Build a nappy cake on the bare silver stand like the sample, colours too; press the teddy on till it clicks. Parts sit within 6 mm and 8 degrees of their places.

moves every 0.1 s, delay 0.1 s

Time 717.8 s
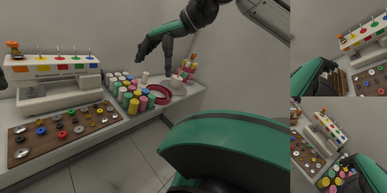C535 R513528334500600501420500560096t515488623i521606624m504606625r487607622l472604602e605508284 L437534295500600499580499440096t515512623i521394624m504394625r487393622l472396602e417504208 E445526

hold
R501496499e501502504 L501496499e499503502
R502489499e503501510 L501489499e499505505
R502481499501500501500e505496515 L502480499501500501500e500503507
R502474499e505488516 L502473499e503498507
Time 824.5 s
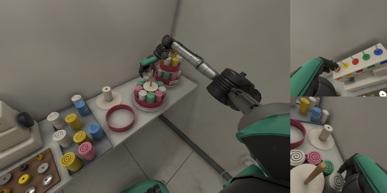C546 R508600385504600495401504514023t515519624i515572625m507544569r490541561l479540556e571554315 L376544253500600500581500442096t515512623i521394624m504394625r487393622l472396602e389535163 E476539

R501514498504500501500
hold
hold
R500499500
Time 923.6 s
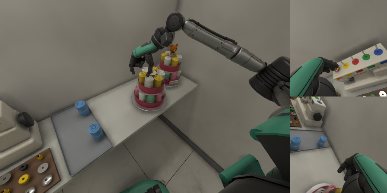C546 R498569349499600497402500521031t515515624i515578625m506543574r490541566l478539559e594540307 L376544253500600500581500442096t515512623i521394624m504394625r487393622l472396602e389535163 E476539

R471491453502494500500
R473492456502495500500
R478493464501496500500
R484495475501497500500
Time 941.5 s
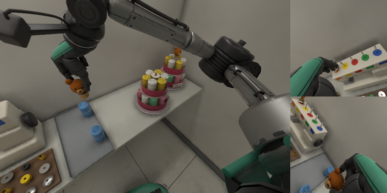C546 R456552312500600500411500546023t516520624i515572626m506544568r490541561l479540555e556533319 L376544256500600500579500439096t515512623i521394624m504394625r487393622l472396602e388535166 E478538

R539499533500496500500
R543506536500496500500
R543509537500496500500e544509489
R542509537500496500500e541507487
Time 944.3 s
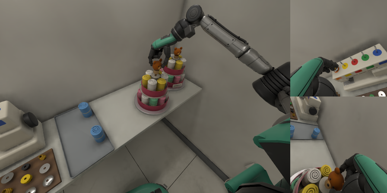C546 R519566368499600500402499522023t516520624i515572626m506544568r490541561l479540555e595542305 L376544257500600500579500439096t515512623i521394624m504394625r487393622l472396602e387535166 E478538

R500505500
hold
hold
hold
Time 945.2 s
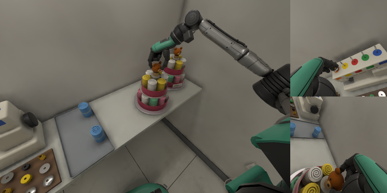C546 R519569368499600502402498520024t515519624i515573626m506544568r490541561l479540555e596543304 L376544257500600500579500439096t515512623i521394624m504394625r487393622l472396602e387535166 E478538

Rt500498500i500502500
R500500500t500493500i500508500m500500501r500500501l500500501
Rt500494500i500507500m500500504r500500502l500500502
Rt500496500m500500505
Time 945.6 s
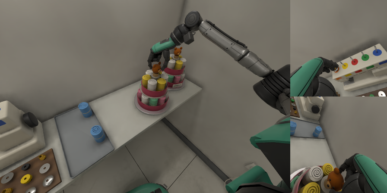C546 R519569368499600503402498519027t515517624i515575626m506544568r490541561l479540555e596543304 L376544257500600500579500439096t515512623i521394624m504394625r487393622l472396602e387535166 E478538

Rr500500502l500500502
Rm500500503r499500502
hold
Rr500500502l500499501
R500498500
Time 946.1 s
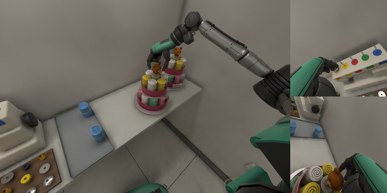C546 R519569368499600503402498519034t515513624i515581626m506544574r490541564l479540558e596543304 L376544257500600500579500439096t515512623i521394624m504394625r487393622l472396602e387535166 E478538

R501489499r500499501
R501479499500501499500t500503500i500497500r500499501l501500501
R500479499499504499500t500508500i500492500
R500486500499507500500t500512500i500488500
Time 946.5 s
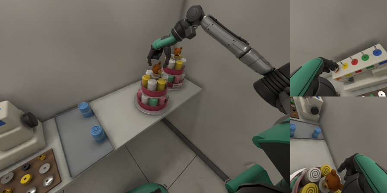C546 R519564368499600503402499520032t515514624i515579626m506544574r490540566l479539559e596542304 L376544257500600500579500439096t515512623i521394624m504394625r487393622l472396602e387535166 E478538

R500491500499508500500t500511500i500488500
R500492500499508500500t500510500i501488500
R500495500499509500500t500509500i500494500
R500498500499509500500t499502500i500495500
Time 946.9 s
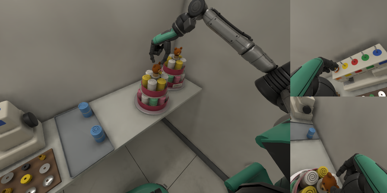C546 R519560368499600501405499531012t515527624i515565626m506544574r490540566l479539560e596540304 L376544257500600500579500439096t515512623i521394624m504394625r487393622l472396602e387535166 E478538

R500500500499508499500t500503500
R500501500499506499500i500495499
R500501500499504500500t500507498i501492497m500500498r500500498l500500498
Rt500501500i500499500m500500501r500500501l500499500
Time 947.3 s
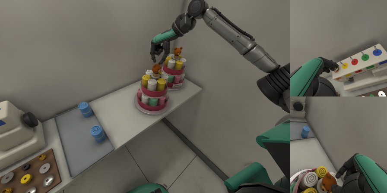C546 R519560368500600500409500540006t515531624i516560625m506544574r490540566l479539560e597540304 L376544257500600500579500439096t515512623i521394624m504394625r487393622l472396602e387535166 E478538

Rt500500501i500503501m500500501r500500501
Rt500498501r500500501l500500501
hold
R500501500501499500500
R500503500501498500500t500498500i499502500
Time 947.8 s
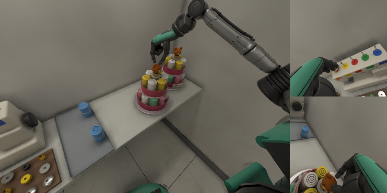C546 R519560368500600500409500541005t515532625i516561626m506544575r490540566l479539560e597540304 L376544257500600500579500439096t515512623i521394624m504394625r487393622l472396602e387535166 E478538

Rt500493500i499508500
Rt500493500
hold
hold
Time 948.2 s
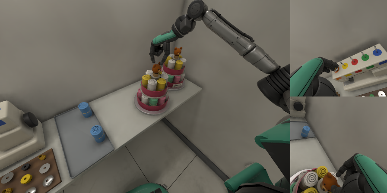C546 R519561368500600500408500540013t515527624i515567626m506544575r490540566l479539560e597540304 L376544257500600500579500439096t515512623i521394624m504394625r487393622l472396602e387535166 E478538

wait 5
R500501500t500498500i500502500
R500503500t500492500i500507500
R500506500t500490500i500509500
R501507500t500492500
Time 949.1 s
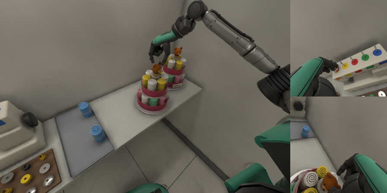C546 R519562368500600500408500540019t515523624i515571626m506544575r490540566l479539560e597540304 L376544257500600500579500439096t515512623i521394624m504394625r487393622l472396602e387535166 E478538

R501508500
R500507500
R500507499
R500509499
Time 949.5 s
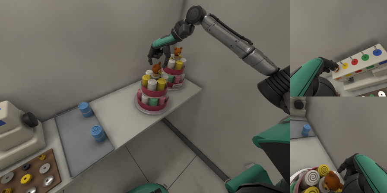C546 R519565368500600500408500540031t515515624i515578626m506544575r490540566l479539560e598541303 L376544257500600500579500439096t515512623i521394624m504394625r487393622l472396602e387535166 E478538

R500510500
R500507500
hold
hold
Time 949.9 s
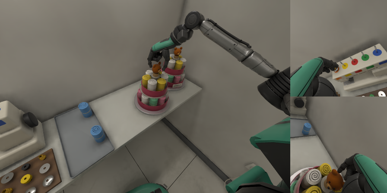C546 R519568368500600500408500540031t515515624i515578626m506544575r490540566l479539560e598542302 L376544257500600500579500439096t515512623i521394624m504394625r487393622l472396602e387535166 E478538

Rt500504500i500497500
Rt500506500i500494500
Rt500506500
Rt500505500i500494500
Rt500501500i500497500
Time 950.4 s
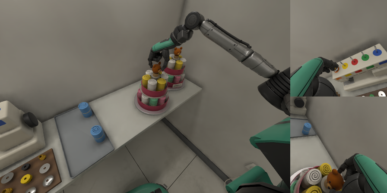C546 R519569368500600500408500539024t515520624i515574626m506544575r490540566l479539560e598542302 L376544257500600500579500439096t515512623i521394624m504394625r487393622l472396602e387535166 E478538

Rt500504499i500495499m500500498r500500498l500500498
Rm500500497r500500497
Rt500505499i500494499m500500497l500500497
Rm500500497r500500497
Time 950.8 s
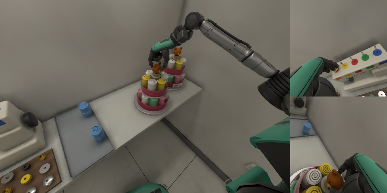C546 R519568368500600500408500539021t515521624i515571625m506544572r490540564l478539557e598542302 L376544257500600500579500439096t515512623i521394624m504394625r487393622l472396602e387535166 E478538

Rm500500497l501501498
Rm500500497r500501498
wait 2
R500500500500503500500
R500500500500506500500
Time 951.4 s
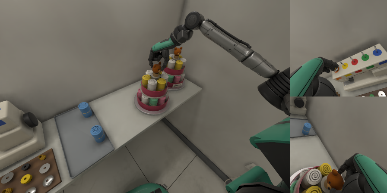C546 R519569368500600500408500539021t515521624i515571625m507544568r490541561l479540555e598542302 L376544257500600500579500439096t515512623i521394624m504394625r487393622l472396602e387535166 E478538

R500500500500508500500
R500500500499508500500
R500500500500508500500
R500500500500506500500t501503500i501497500
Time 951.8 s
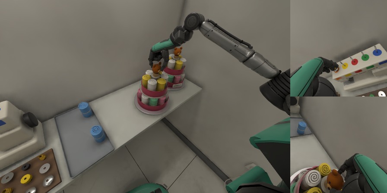C546 R519569368500600500412500548021t515521624i515571625m507544568r490541561l479540555e599542302 L376544257500600500579500439096t515512623i521394624m504394625r487393622l472396602e387535166 E478538

R500500500500504500500t500501500i500499500
Rt500499500i500501500
Rt500499500i500501500
Rt500498500i500502500
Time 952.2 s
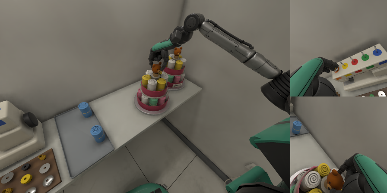C546 R519569368500600500416500554023t515520624i515572626m507544568r490541561l479540555e600542301 L376544257500600500579500439096t515512623i521394624m504394625r487393622l472396602e387535166 E478538

Rt500497500i500503500
Rt500494500i500507500m500500501r500500501l500500501
Rt500496500i500505500m500500503r500500502l500500502
Rm500500504
Rm500500504r500500502l500500502
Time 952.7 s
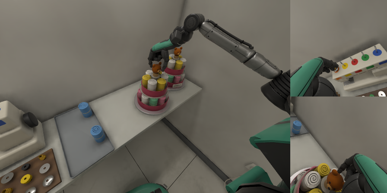C546 R519569368500600500416500554030t514515624i515578626m507544569r490541562l479540556e600542301 L376544257500600500579500439096t515512623i521394624m504394625r487393622l472396602e387535166 E478538

Rm500500503r500500502
hold
Rr500500502l500499501
hold
R500498499t500503500i500496500l500499501
R500493499t500509500i500491500
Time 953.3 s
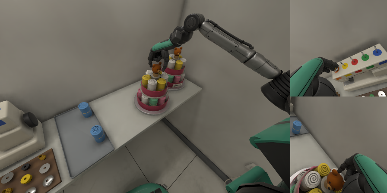C546 R519569368500600500416500554031t514515624i515578626m507544574r491541566l479539559e600542301 L376544257500600500579500439096t515512623i521394624m504394625r487393622l472396602e387535166 E478538

R501487500t500512500i500487500
R500488500t501511500i501487500
R500493500t501511500i501492500e500495501
R500496499t501500500i500496499
